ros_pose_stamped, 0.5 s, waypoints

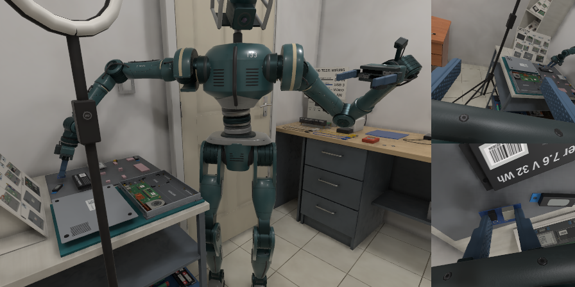R 261 -724 849, 22 -27 -94, 78 62 0, 32. L 307 372 1216, 51 -85 -15, -84 -53 11, 110. Base. Camera 1094 90 1234, -95 -17 -27, -17 99 -2
right_pose: {position: {x: 0.2613, y: -0.7238, z: 0.8492}, orientation: {x: 0.428, y: 0.886, z: -0.076, w: 0.161}}
right_gripper: {position: 0.0317}
left_pose: {position: {x: 0.3069, y: 0.3719, z: 1.2164}, orientation: {x: 0.680, y: -0.335, z: 0.550, w: 0.352}}
left_gripper: {position: 0.1100}
base: {forward: 0.0000, left: 0.0000, turn_left: 0.000}

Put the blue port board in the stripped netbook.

right_pose: {position: {x: 0.2603, y: -0.6230, z: 0.8835}, orientation: {x: 0.177, y: 0.968, z: -0.036, w: 0.172}}
right_gripper: {position: 0.0216}
left_pose: {position: {x: 0.3069, y: 0.3720, z: 1.2164}, orientation: {x: 0.680, y: -0.335, z: 0.550, w: 0.352}}
base: {forward: 0.0000, left: 0.0003, turn_left: 0.000}
